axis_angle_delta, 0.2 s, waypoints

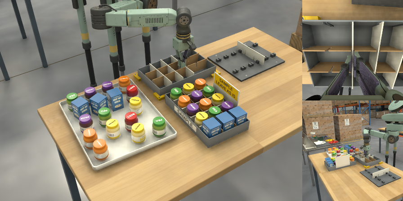R 582 -143 57, 0 0 -100, -31 -95 0, 2. Base. Camera 1416 -1319 1009, -52 58 -63, 77 64 -4

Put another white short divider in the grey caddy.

position: 0.1 0.0 0.0; rotation: 0.31 -0.08 -0.95 0.5; gripper: 1.2
base: 0.0 0.0 0.0
